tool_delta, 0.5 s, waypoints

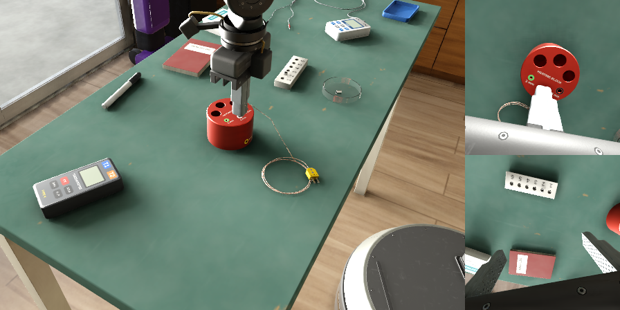R 52 325 801, 0 100 0, -2 0 -100, 110. L 20 416 574, 0 100 0, 50 -1 87, 0. Camera 493, 1 68 74, 100 -2 0

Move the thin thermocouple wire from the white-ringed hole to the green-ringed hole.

R500500500 L499500476501500501501
